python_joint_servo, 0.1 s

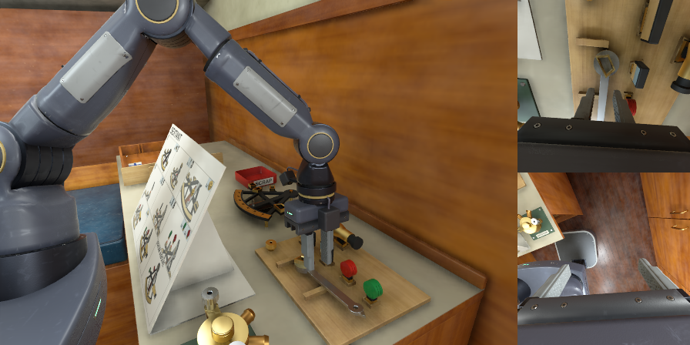R joints 12 -12 5 94 -19 95 -10, 300 -353 395, 0 0 -100, 0 -100 0, 110. L joints -18 54 -16 82 -1 46 114, 551 104 60, 2 -12 -99, 97 26 -1, 29. Torso joints 583. Base. Camera 365 -324 406, 17 92 -34, 98 -19 -3
right.servo_j([0.211, -0.210, 0.084, 1.636, -0.331, 1.662, -0.168])
right.gripper.move(0.110)
left.servo_j([-0.311, 0.942, -0.273, 1.434, -0.018, 0.799, 1.989])
left.gripper.move(0.029)
torso.move(0.583)
base.move(0.000, 0.000, 0.000)

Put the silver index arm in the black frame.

left.servo_j([-0.305, 0.966, -0.271, 1.432, -0.014, 0.776, 1.987])
